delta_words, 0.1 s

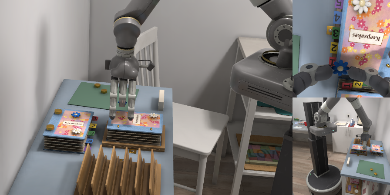R -28 761 1470, 0 100 -3, 3 -3 -100, 25, tips 0 -27 158, 30 95 176, 0 22 160, -30 95 176. Base. Camera 866, 3 45 89, 100 -7 0

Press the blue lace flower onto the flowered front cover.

R right 5 up 7 near 38 cw 3 tipright 1 close 15t500505498i500500500m500493497r500499500 B500500500
